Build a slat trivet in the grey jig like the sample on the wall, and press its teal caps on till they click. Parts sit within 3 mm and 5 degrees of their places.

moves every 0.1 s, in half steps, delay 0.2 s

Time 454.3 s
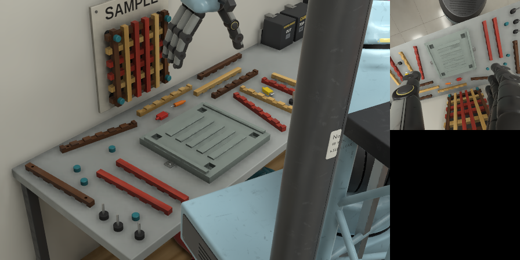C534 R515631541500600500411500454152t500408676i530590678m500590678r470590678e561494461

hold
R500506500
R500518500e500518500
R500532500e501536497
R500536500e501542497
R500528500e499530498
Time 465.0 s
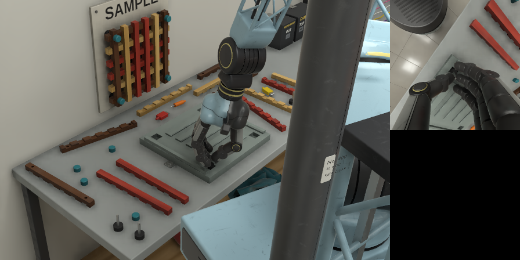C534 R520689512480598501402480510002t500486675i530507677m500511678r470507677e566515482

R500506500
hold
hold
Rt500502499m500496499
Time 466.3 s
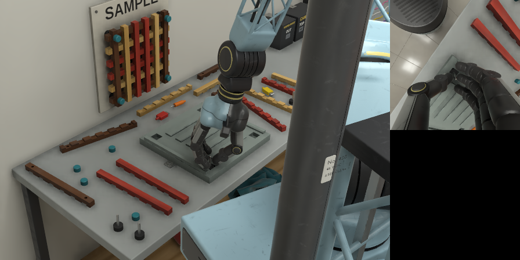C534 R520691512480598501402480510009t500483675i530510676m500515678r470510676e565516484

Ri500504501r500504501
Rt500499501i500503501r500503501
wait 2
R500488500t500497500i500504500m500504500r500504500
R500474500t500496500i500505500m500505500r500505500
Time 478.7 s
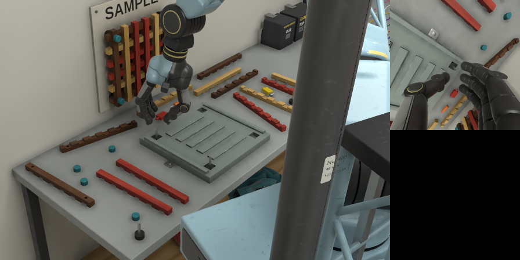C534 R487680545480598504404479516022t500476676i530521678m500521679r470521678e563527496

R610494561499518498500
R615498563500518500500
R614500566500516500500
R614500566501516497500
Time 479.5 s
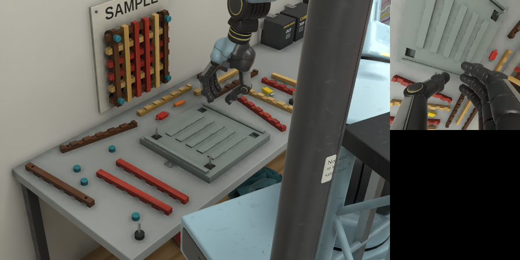C534 R531679570482598507409481538022t500476676i530522678m500521679r470522678e588529496

R611508563501516497500
R613510564501518497500
R613514564502518499500
R608516562502516499500
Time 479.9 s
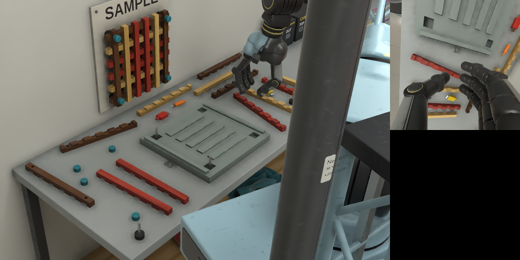C534 R555680583484598509415482549022t500476676i530522678m500521679r470522678e599535497

R596518553499514498500
R576518544499512498500
R552514530502510499500e521526509
R533508518502506499500e516516504
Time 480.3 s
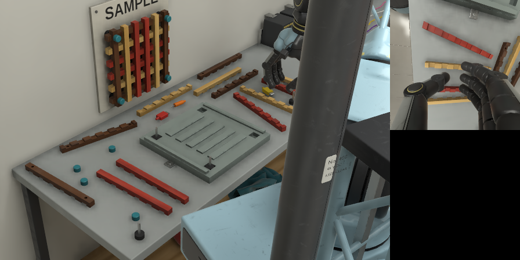C534 R578683595486598510421483559022t500476676i530522678m500521679r470522678e608543501

R516504507
hold
hold
R500498500
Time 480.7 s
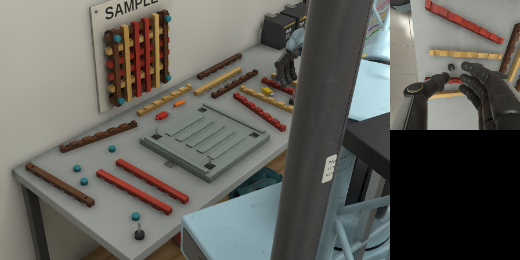C534 R586685600487599511424483562022t500476676i530522678m500521679r470522678e612547502

hold
hold
R499506498
R501514497
R501526497
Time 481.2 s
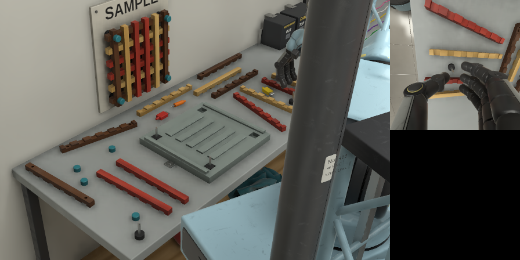C534 R586685600487599511424483562022t500476676i530522678m500521679r470522678e612547502

R501532497
R499528498501500497500
R499520498
hold
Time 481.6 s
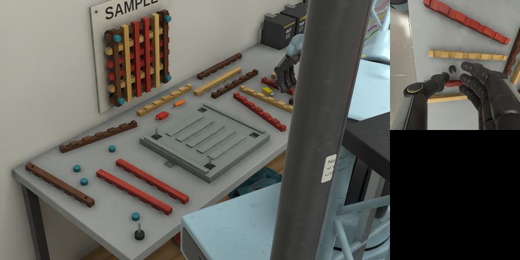C534 R586690599487599511424483562022t500476676i530522678m500521679r470522678e612549503

R502504499
hold
hold
Rt500502500i500499500m500497500r500499500
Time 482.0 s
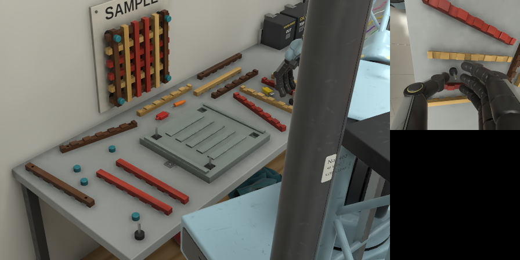C534 R586693599488599511423484562022t500476676i530522678m500521679r470522678e611550505

Rt500506500i500495500m500494500r500495500
hold
Rt500506499i500495500m500494499r500495500
Rt500506500i500495500m500494500r500495500
Rt500505500i500495500m500494500r500495500
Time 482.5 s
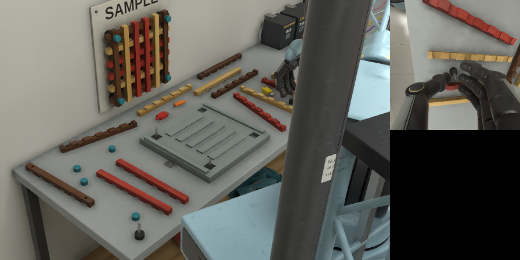C534 R586693599488599511423484562014t500480676i530518678m500517679r470518678e611550505

Rt500505500i500495500m500495500r500495500
Rt500502500i500495500m500498500r500495500
Rt500500499i500495500m500499499r500495500
Ri500495500r500495500
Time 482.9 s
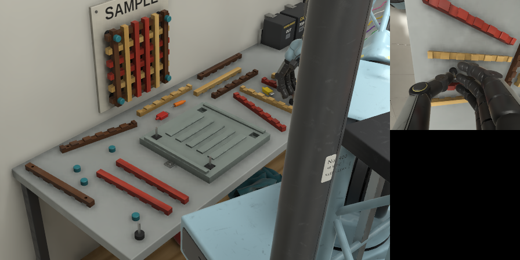C534 R586693599488599511423484562003t500485676i530513678m500512679r470513678e611550505

Rt500504499i500500499m500496499r500500499
Rt500507498i500500499m500495499r500500499
Rt500509497i500500499m500494498r500500499
hold
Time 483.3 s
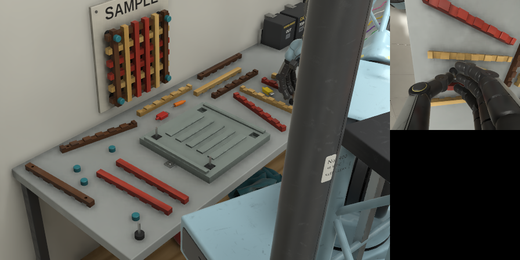C534 R586693599488599511423484562004t500485676i530508678m500512678r470508678e611550505

Ri500499499m500493497r500499499
Rm500492497
hold
R500498500
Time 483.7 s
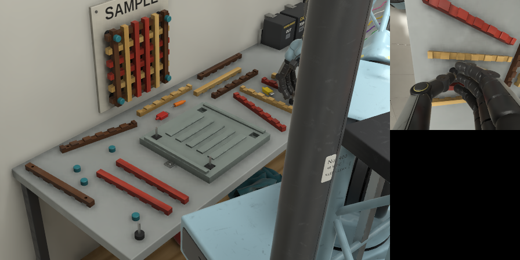C534 R586693599488599511423484562001t500488675i530508677m500512679r470508677e611550505

R500486500
R500472500
R498456497
R492446491
R478456471
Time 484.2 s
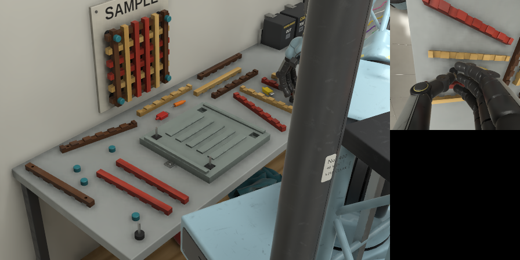C534 R586691599488599511423484562001t500488675i530507676m500512679r470507676e611549504

R462472446
R446486418
R434490402
R428496392e469442458
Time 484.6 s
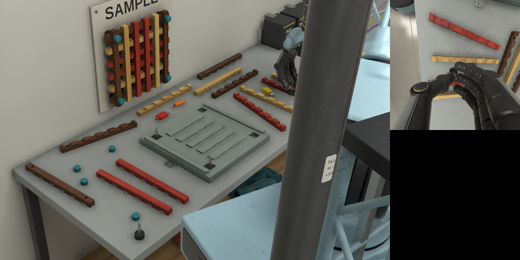C534 R582682593488599511423484562001t500488675i530507676m500512679r470507676e608540498

R426498388498500501500e467446459
R426502388e457450462
R427504390
R434510402
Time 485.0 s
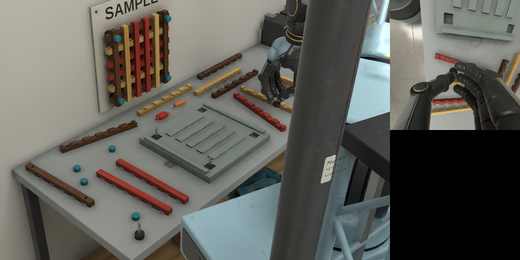C534 R567680572488599512424483562001t500488675i530507676m500512679r470507676e601527490

R447514420
R464518447
R480518470
R493512488
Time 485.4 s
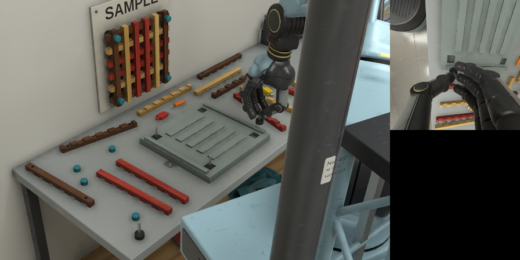C534 R553682551488599512424483562001t500488675i530507676m500512679r470507676e590519484

R498504497
hold
hold
hold
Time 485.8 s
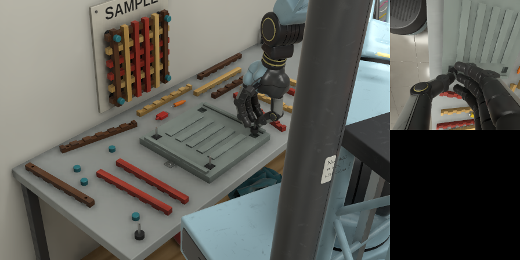C534 R551685547488599511424483562001t500488675i530507676m500512679r470507676e587519485

R500504500501500502500
R502508499500500504500
R504512500501500506500t500505498m500491496
R504512500503500505500
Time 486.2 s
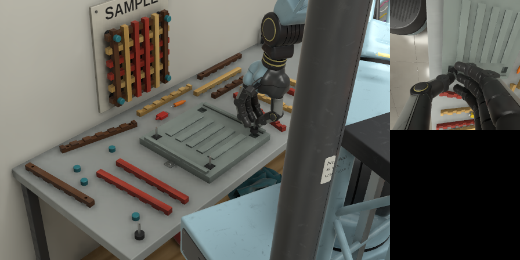C534 R551685547487598511424483562001t500488675i530507676m500512679r470507676e588519485

R502512499
R500510500
R500510500
R502508499
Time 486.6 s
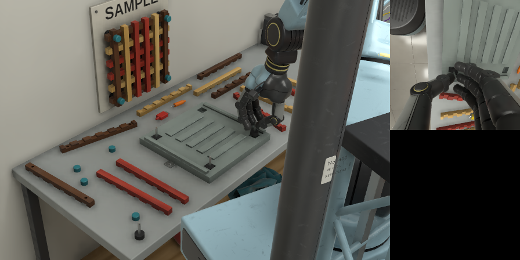C534 R551688547484598513424480562001t500488675i530507676m500512679r470507676e591521486

R500508500
R500510500
R500510500
R500508500
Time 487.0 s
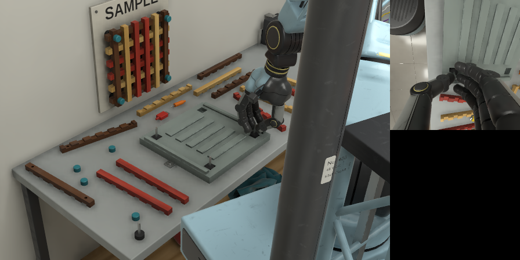C534 R551690547484598512424480562001t500488675i530507676m500512679r470507676e591522487

hold
R500502500
hold
hold
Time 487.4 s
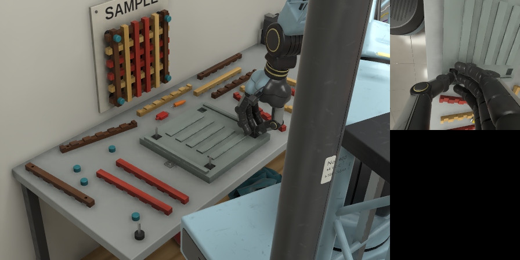C534 R551691547484598513424480562001t500488675i530507676m500512679r470507676e591523488

Rt500504498m500493497
Rt500501499m500498499
Rt500499500m500501500
Ri500501500r500501500
Rt500499500i500502500r500502500
Rt500498500m500501500
Rt500496500i500504500m500503499r500504500
Rt500495500i500504500m500504499r500504500
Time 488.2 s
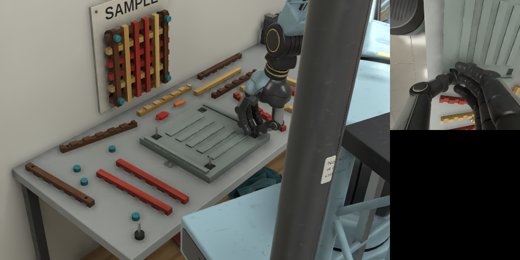C534 R551691547484598513424480562004t500487675i530508676m500514679r470508676e591523489

Ri500505501m500503500r500505501
Ri500504501r500504501
Ri500504501r500504501
Ri500503501r500503501
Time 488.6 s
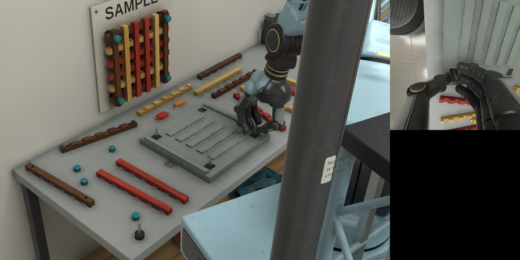C534 R551691547484598513424480562012t500482675i530513677m500517678r470513677e591523489

Rt500499501m500499500
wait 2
R500488500t500496500i500505501m500503500r500505501
R499476498t500496500m500505500
R496456498
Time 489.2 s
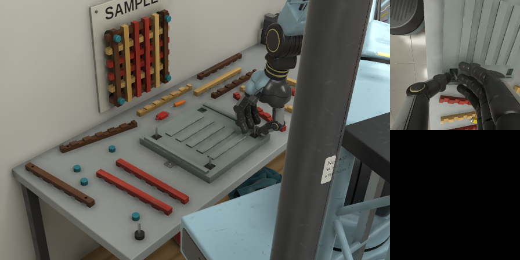C534 R551691547484598513424480562013t500480676i530516678m500517678r470516678e591523489

R494446494500502500500i500502500r500502500
R481456479500508500500
R465476460498518501500
R446490439498526501500e440468472
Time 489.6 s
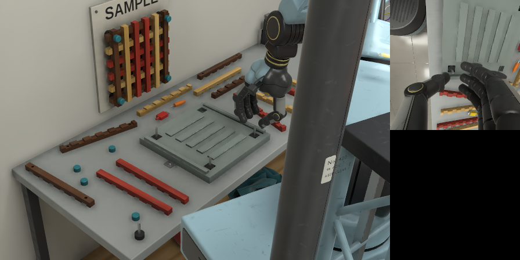C534 R550682546484598513425480563022t500477676i530521678m500522679r470521678e591518483

R435494427499530498500e427468470
R436494426499528498500e425470470
R440496433499526498500e427474470
R447498436498526501500e430478471
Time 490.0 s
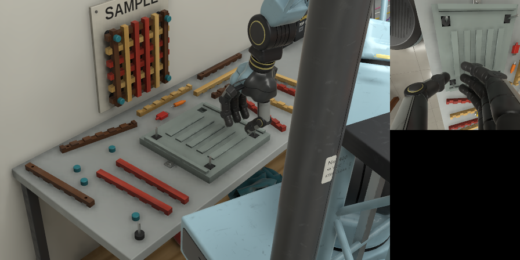C534 R539680534487598515438480576022t500477676i530521678m500522679r470521678e579511476

R449498440498524501500e433482472
R452498445499522498500e436484473
R456500447499520498500e438488473
R457500449498520501500e439490471
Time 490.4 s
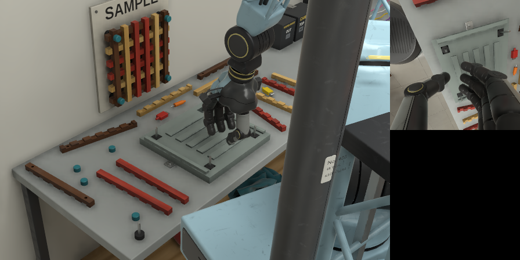C534 R528679521490598517453480586022t500477676i530521678m500522679r470521678e564506470

R456500447498522501500e440490468
R454500448499522498500e442492469
R454500448499520498500e446494467
R452500445500522500500e449494467
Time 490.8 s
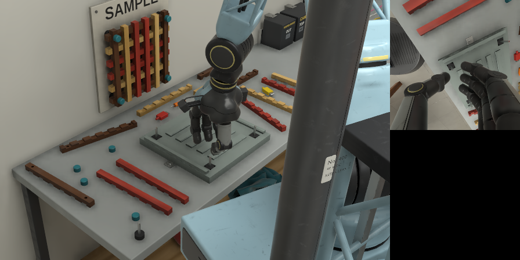C534 R519679510493598518467481592022t500477676i530521678m500522679r470521678e551504464

R449500440498524501500e450496466
R446502434497526499500e454498469
R445502433497528499500e462500474
R446502434500528500500e462500474
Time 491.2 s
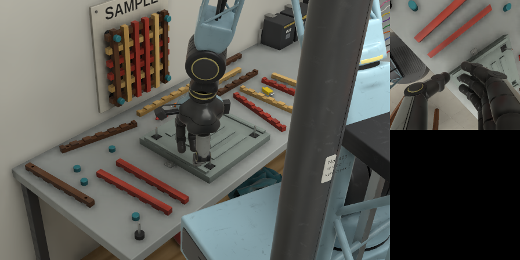C534 R508679498496598518482481597022t500477676i530521678m500522679r470521678e540503457

R445502433500526500500e457500470
R442504427498528501500e452502465
R441504423497530499500
R439506420497530499500
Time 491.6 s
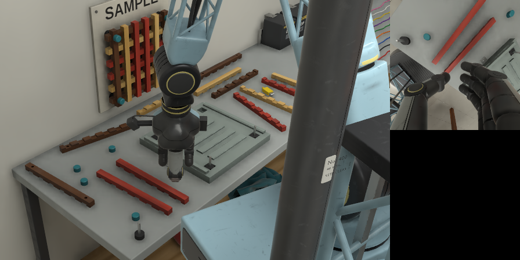C534 R497679484500598519502481598022t500477676i530521678m500522679r470521678e531503450

R441510414498532501500
R444514412498532501500
R456516419498528501500
R471518434498520501500e458512476
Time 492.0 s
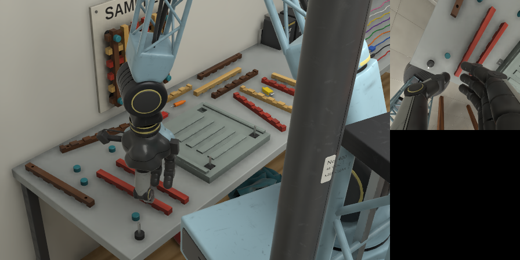C534 R484681467504598517524482595022t500477676i530521678m500522679r470521678e520504442

R489518453498512501500e469512486
R500516472500506500500e480508489
R505510488e490504494
Re497502499
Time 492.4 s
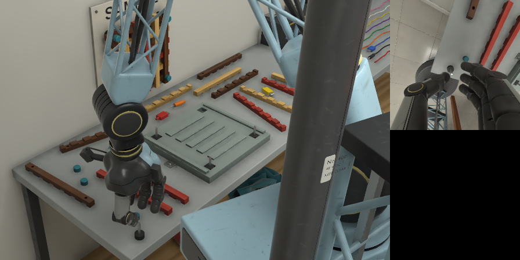C534 R479684455506598516537483591022t500477676i530521678m500522679r470521678e510506436

R501500502498500501500
hold
hold
R502506499
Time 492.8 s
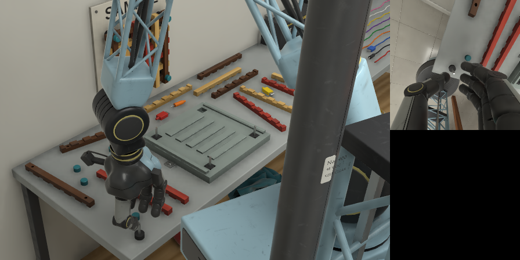C534 R479685454506599516538483591022t500477676i530521678m500522679r470521678e509507435

R502514499499500498500
R502524499
R501532502
R500528500
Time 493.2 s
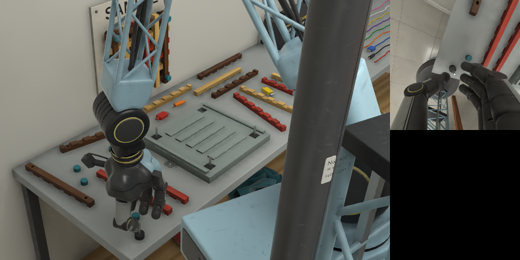C534 R479687454507599516537483591022t500477676i530521678m500522679r470521678e507508436

R500518500
R500508500
hold
R500500500
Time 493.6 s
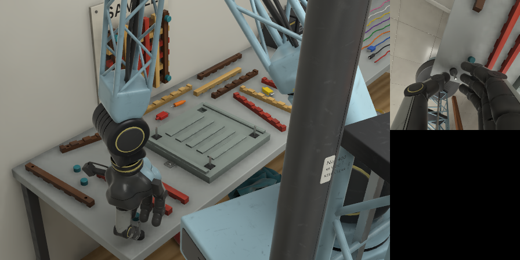C534 R479692454507599515537483591022t500477676i530521678m500522679r470521678e501511435

hold
Rt500502500i500498500m500497500r500498500
Rt500506500i500495500m500494500r500495500
Ri500495500r500495500
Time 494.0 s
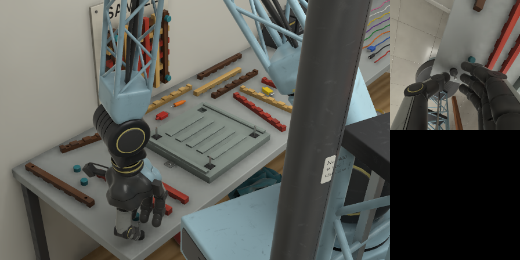C534 R479692454507599516537483591022t500477676i530521678m500522679r470521678e500512434

Rt500506500i500494500m500494500r500494500
Rt500506500i500494500m500494500r500494500
Rt500506500i500494500m500494500r500494500
Rt500506500i500494500m500494500r500494500
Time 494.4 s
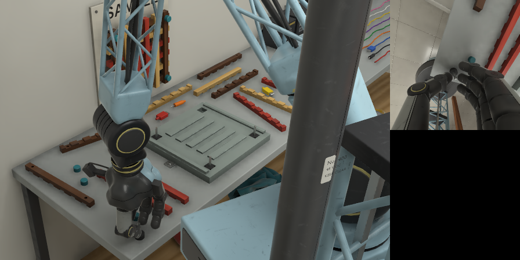C534 R479692454507599516537483591009t500483676i530515678m500515679r470515678e500512434

Rt500501500i500494500m500498500r500494500
Rt500503498i500499499m500497498r500499499
Rt500505497i500499498m500495497r500499498
Rt500508496i500499498m500494497r500499498
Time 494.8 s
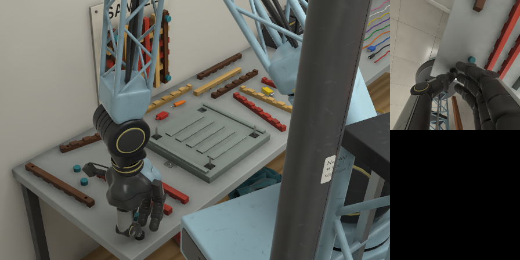C534 R479692454507599516537483591003t500486677i530509679m500513680r470509679e500512434

hold
Rm500493498
Rt500506498
hold
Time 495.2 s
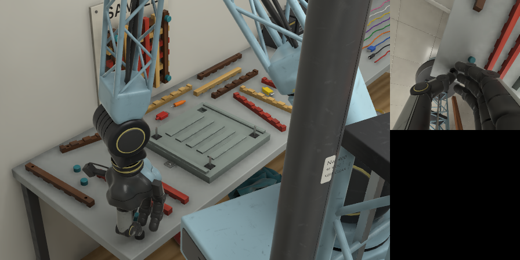C534 R479692454507599516537483591002t500488675i530507676m500513679r470507676e500512434

R500498500m500492497
R500488500
R500474500
R502454503
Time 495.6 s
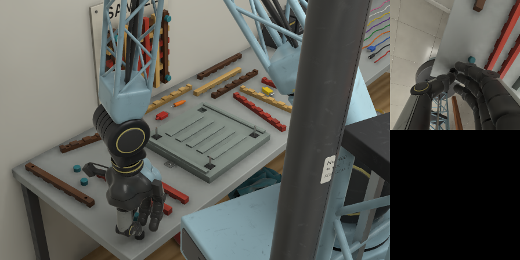C534 R479692454507599516537483591002t500488675i530507676m500513679r470507676e500512434

R503440510
R511450535
R518470563
R525486594
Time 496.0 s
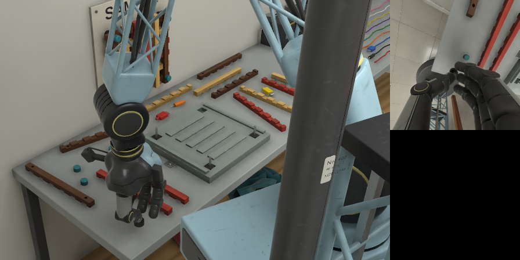C534 R480682455506599516537483591001t500488675i530507676m500513679r470507676e511506436

R531490614
R535492623
R534494626e538510566
R534496626e538512566
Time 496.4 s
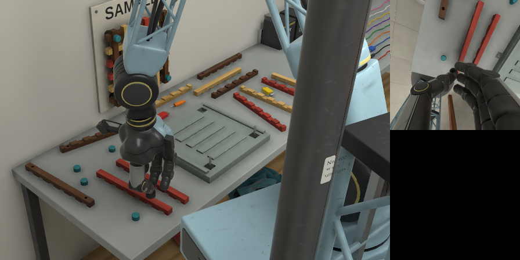C534 R486679475507599515537483591001t500488675i530507676m500513679r470507676e521504445

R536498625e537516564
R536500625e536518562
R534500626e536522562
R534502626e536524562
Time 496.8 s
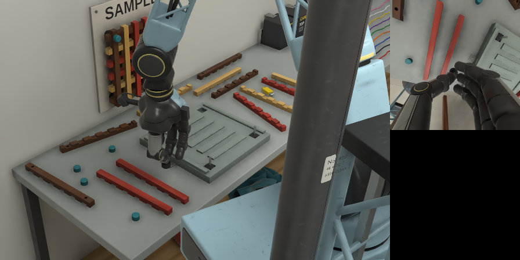C534 R493678502507599515537484591001t500488675i530507676m500513679r470507676e529506459

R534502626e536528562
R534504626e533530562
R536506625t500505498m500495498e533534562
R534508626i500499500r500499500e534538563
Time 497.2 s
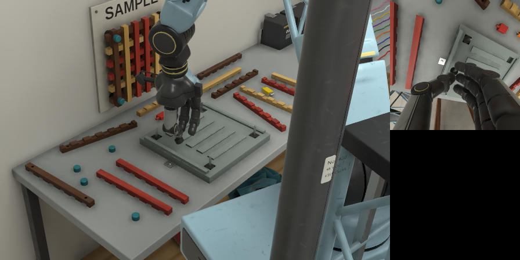C534 R500679528507599515537484591000t500490675i530507676m500510678r470507676e538512473

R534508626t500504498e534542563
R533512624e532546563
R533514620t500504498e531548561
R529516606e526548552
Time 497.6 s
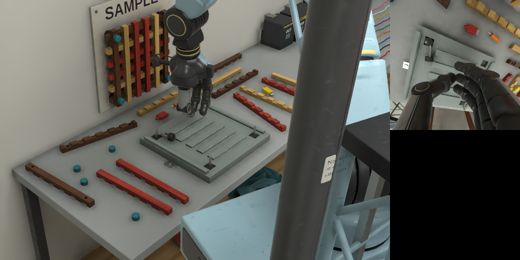C534 R508681554507599514537484591000t500491674i530507676m500510678r470507676e546520487

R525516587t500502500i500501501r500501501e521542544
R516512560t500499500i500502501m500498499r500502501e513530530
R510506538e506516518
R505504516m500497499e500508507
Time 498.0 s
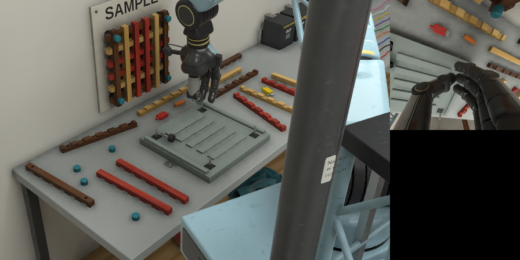C534 R514684575507599514537484591000t500491675i530507677m500510678r470507677e552530498

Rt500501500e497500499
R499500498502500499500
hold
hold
